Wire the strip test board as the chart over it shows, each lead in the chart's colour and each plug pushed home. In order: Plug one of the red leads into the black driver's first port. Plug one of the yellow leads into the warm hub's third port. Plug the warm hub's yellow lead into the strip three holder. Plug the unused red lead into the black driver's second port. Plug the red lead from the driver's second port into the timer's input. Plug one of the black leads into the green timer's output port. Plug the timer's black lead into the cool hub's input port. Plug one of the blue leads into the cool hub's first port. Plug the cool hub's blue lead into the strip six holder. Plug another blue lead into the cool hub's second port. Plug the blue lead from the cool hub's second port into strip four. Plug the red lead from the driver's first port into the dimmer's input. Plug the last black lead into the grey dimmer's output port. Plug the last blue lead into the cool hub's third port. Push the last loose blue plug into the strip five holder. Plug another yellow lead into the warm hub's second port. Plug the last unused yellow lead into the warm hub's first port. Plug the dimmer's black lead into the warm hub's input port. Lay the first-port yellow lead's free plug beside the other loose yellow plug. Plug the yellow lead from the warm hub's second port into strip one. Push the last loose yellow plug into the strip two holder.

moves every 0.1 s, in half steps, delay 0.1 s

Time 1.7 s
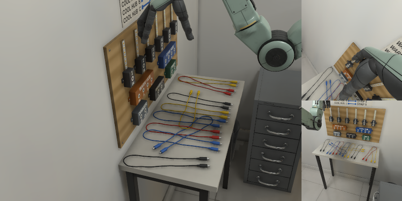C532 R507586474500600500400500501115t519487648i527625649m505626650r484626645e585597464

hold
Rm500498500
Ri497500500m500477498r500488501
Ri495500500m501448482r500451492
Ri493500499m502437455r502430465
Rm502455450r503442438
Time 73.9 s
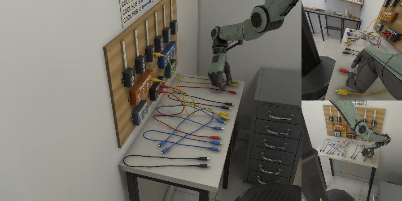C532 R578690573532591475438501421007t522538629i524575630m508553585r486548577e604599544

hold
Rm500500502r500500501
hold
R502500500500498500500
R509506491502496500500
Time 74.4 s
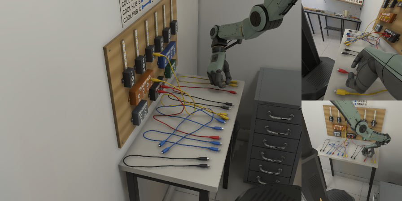C532 R577689574532591475438500421007t522537629i524575631m508552590r486549580e604599545

R519514484502492498500
R524522478502490498500
R522526480504490498500
R515526486
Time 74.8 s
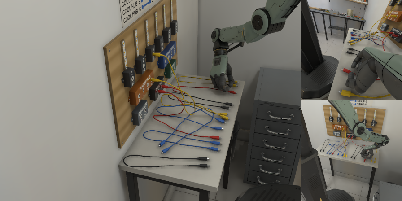C532 R581693570535591478443502418007t522537629i524575631m508552590r486549580e605601542

R505518493
R493510489500508500500
R486504481500514500500
R490504485502510500500
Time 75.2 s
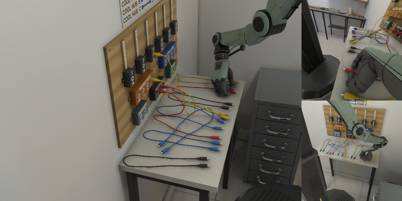C532 R581696568535591478441503419007t522537629i524575631m508552590r486549580e605602540

R497504494t500501500i500498500
R500506498t500502499i500498499
Rt500507497i500495498m500500497r500500497
Rt500510496i501491497m500499496r500500496
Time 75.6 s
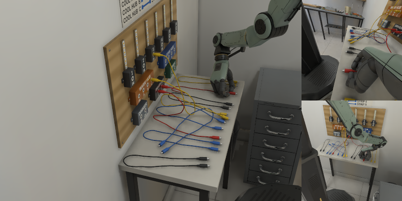C532 R581697566534591478439504421005t523539628i524573629m508552590r486549580e606604538

Rt501511495i502490496m500500496
Rt502515493i503486493m500500496r500500497
Rt502516492m500500496r500500497
Rt502516493i502485493m500500496r500500497
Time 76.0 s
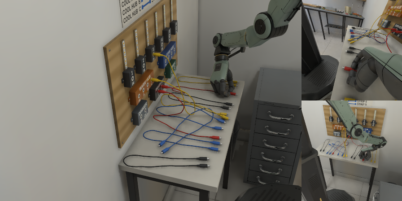C532 R581697566534591478439504421000t523544627i527569629m508552584r486549575e606604538

Rt502516492i500484491m500500496r500501497
Rt502517491i501483490m500500496r500501497
R500502500m500500496r500501497
R500496500t503517491m500501497r500501497
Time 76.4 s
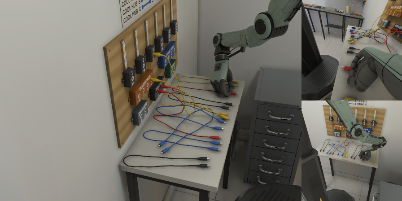C532 R581697566534591478439504421000t522545627i527568629m508552579r486550571e606604538

R500488500
R500476500t503515492i501485491m500502499r500501498
R500468500t502511494i500489493m500501498r500501498
R502472500t502507496i499493496m500501498r500501498
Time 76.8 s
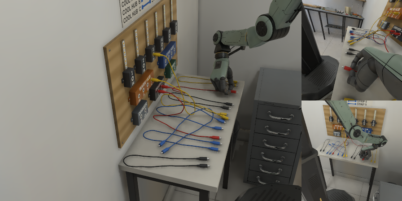C532 R581693566534591478439504421000t522545627i526568629m508554576r486551568e607605535

R502482500t503509495i501491495m500500499r500501499
R500490500t502512494i502489495
Rt501508497i501493498
Rt501507497i501494498
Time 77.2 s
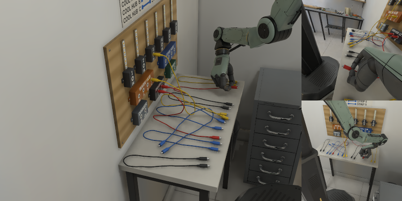C532 R581690566534591478439504421000t523546627i525566628m508554575r486552566e608606533

Rt501508497m500500501
R498500500500502500500i501493497r500500501
R494502501505510506500
R490502501509518513500
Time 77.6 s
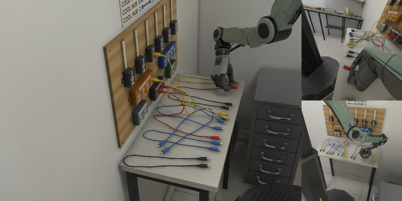C532 R580690566533592478438504422000t522546628i525566629m508554575r486552567e608606533

R486504497514526519500t502510495i502492496
R482506498520534524500t501509496i501493497
R480508498521538526500t502511495i502491496
R480508496521538526500t502513493i502488494
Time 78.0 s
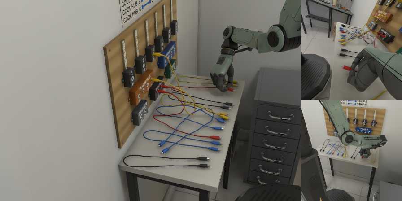C532 R576691566515598484422502438000t522547628i525566629m508554575r486552567e615611523

R484508498516534522500t503515492i503486493
R490510499512526519500t503517491i502484491
R496514500507514511500t504519489i504483489
R500516498t504520488i504482488
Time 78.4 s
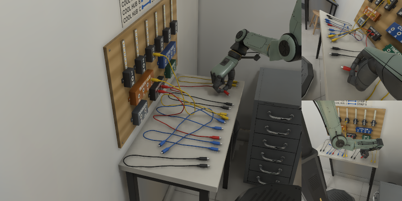C532 R572693566497600493410494457000t522547628i525565630m508554575r486552567e621615509

R500510498502500500500t503516491i503485491
Rt502512494i502489494m500501499r500501499
Rt502509496i502492496
R500500500r500500499
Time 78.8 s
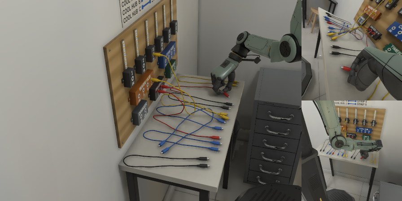C532 R572695566497600495410495457000t521547628i525565630m508555575r486553567e622615508

Rm500499500r500499500
Rt501505497i500495497m500498504r500498503
Rt501497499i499503499m500497509r500496507
Rt500491500i498509500m500499512r501495509
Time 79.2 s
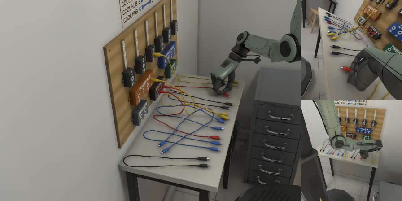C532 R572695567497600495410495457000t522547629i526566631m508553577r486551568e622615508

Rt501491500i498509500m500500511r500497508
Rt500493501r500500506
Rt500497500r500502504
Rr500501502
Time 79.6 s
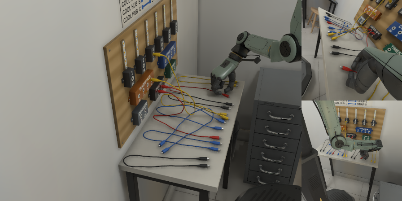C532 R572695567497600495410495457007t522537629i524575630m508552590r487548578e622615508

hold
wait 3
R500498500498500500500
R500486500492498497500
R500474502481496494500
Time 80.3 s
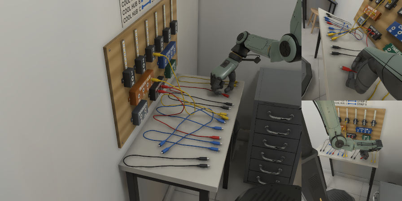C532 R572694566497600493410494457008t522537628i524575630m508553590r487548580e621615508

R497472508471496487500
R493476513466498479500
R493488511467502475500
R494502505474504477500
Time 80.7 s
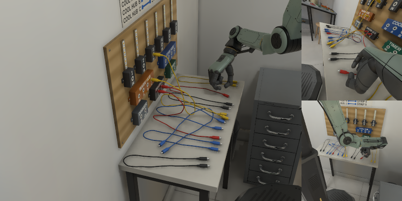C532 R572689567509596472410496457008t522537628i524575630m508553590r487548580e617612520

R498504500484502485500
R500500500495502494500
hold
hold
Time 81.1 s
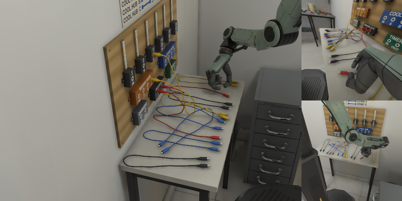C532 R572689567517591462409500459008t522537628i524575630m508553590r487548580e614609529

R502502496502488500500
R505504489502478498500
R506508483502470498500
R508514481502466498500
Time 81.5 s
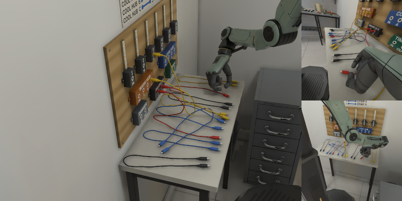C532 R573690565522591466414501449008t522537628i524575630m508553590r487548580e612608530

R506522483502470498500
R505528487502478498500
R503526494500488498500
R502520498t500501500i500498500
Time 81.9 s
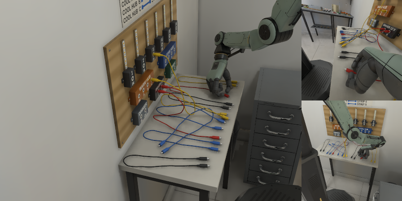C532 R575695562530591472426503433008t522537628i524575630m508553590r487548580e609607532

R500512500m500500499
R500504500502500500500t501505498i501496498m500500497r500500498
R500504500t501510496i501492496m500499496r500500496
Rt501514494i502488494m500500496
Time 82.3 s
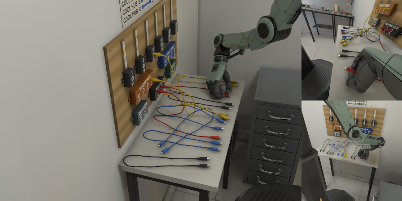C532 R575697562530591472427503432003t523540627i524572629m508552588r487548578e608606533

Rt502517492i503485493m500500496r500500496
Rt502513494i502488494m500500496r500500497
Rt502512495i502488495m500500496r500500497
Rt502514493i502486493m500500496r500501497
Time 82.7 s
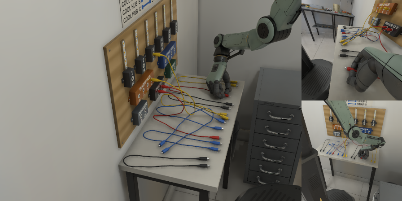C532 R574697562530591472427504432000t523544626i525569628m508552582r487548574e608606533

Rt502516492i503484492m500500496r500501497
Rm500500496r500501497
R500496500t503518491i504483491m500501497r500501497
R502488500r500501498
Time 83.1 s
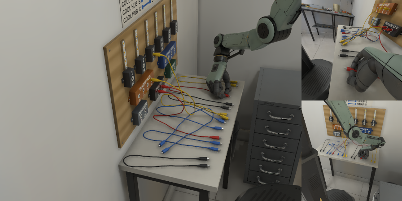C532 R574697562530591472427504432000t522544627i526569629m508552577r487550570e608606533

R500476498t503516491i503484491m500502499r500501498
R500470498t502514492i503486492m500501499r500502499
R500472500t502511495i502489494r500502499
R500480500t502513494i502487493
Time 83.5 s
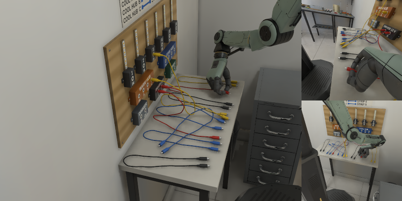C532 R574692562530591473427504432000t522545627i525569630m508554576r487552567e609608530

R500490500t502512494i502488493
Rt502508496i502492496m500500499r500500499
Rt502507496
Ri501493496
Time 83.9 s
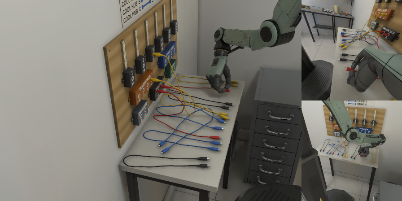C532 R574690562530591472427504432000t523544628i525569630m508554575r487552567e610608529

Rt501507497m500500501r500500501
hold
R500494500500504500500
R498486498498512500500
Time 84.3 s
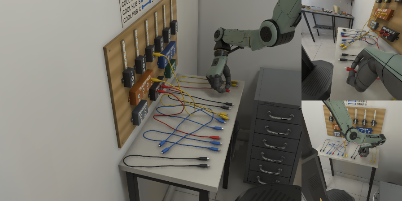C532 R574689562530591472426504433000t523544628i524569630m508554576r487552567e609608529

R494478499498522500500
R490470501500530498500
R484468502499540494500t501508496i502491495
R478468504499548490500t501510495i502490494
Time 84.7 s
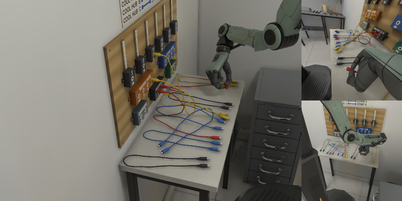C532 R572684562525591466415504448000t523544628i524569630m508554576r487552567e612610526

R472470505501554488500t502512494i503488493
R467472507502560484500t502514493i503486492
R461476510502564482500t502516491i503484490
R457478510502566480500t502518490i501482489
